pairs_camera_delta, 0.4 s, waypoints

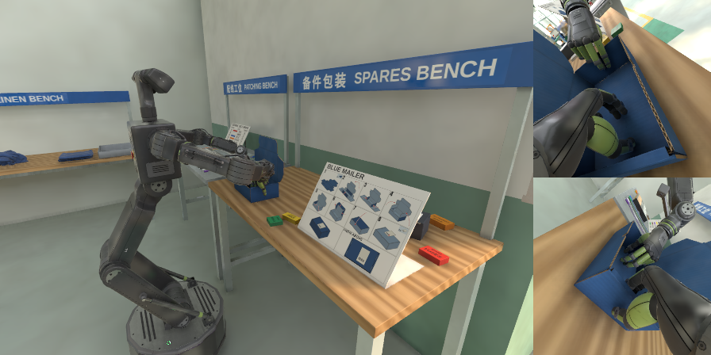R -17 78 1377, 25 80 54, -47 -38 79, 4, tips 16 34 124, 23 53 125, 6 53 124, -11 44 57, -22 42 51. L -101 54 1540, 5 96 29, -54 -22 82, 42, tips 15 -19 125, 24 -76 125, 6 -76 125, -10 -40 66, -21 -39 60. Base. Camera 543, -3 -95 -31

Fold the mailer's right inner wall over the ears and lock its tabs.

R: position x=+1 y=+16 z=+4 rotation rx=+0.2 ry=+0.0 rz=+0.7 grip=-4 thumb thumb_x=+1 thumb_y=+23 thumb_z=-9 index index_x=-2 index_y=-8 index_z=-4 middle middle_x=+0 middle_y=-8 middle_z=-4 ring ring_x=+0 ring_y=-1 ring_z=-1 little little_x=+0 little_y=+0 little_z=+0 | L: position x=+1 y=+1 z=+0 rotation rx=-0.2 ry=+0.0 rz=+0.0 grip=+1 thumb thumb_x=+0 thumb_y=+1 thumb_z=+0 ring ring_x=+0 ring_y=+0 ring_z=+0 little little_x=+0 little_y=+0 little_z=+0 | base forward=+0 left=+0 turn_left=+0.0
